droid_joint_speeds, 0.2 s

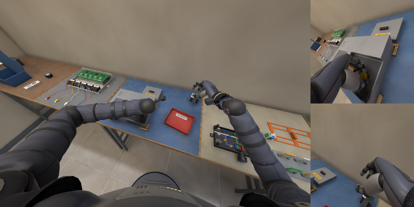R joints 14 38 -14 121 30 -47 35, 574 -186 223, 49 41 -77, 84 2 55, 16, tips 15 25 125, 15 68 126, 6 44 75, -10 40 66, -22 39 59. L joints 59 28 -82 110 27 -107 111, 498 112 80, 1 0 -100, -79 -61 0, 16, tips 15 -31 124, 24 -62 125, 6 -62 125, -10 -43 56, -22 -42 51. Torso joints 775. Base. Head 4 50. Camera 127 5 631, 64 5 -77, 7 -100 0

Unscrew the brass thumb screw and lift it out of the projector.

[0.00, 0.00, 0.00, 0.01, -0.01, -0.01, 0.00, 0.83, 0.000, 0.000, 0.000, 0.000, 0.000, 0.000, 0.000, 0.000, 0.000, 0.000, 0.000, 0.000, 0.000, 0.000, 0.000, -0.08, -0.18, 0.15, -0.18, 0.04, -0.38, 0.40, 0.98, 0.000, 0.000, 0.000, 0.000, 0.000, 0.000, 0.000, 0.000, 0.000, 0.000, 0.000, 0.000, 0.000, 0.000, 0.000, 0.000, 0.000, 0.000, 0.00, 0.00, 0.00]
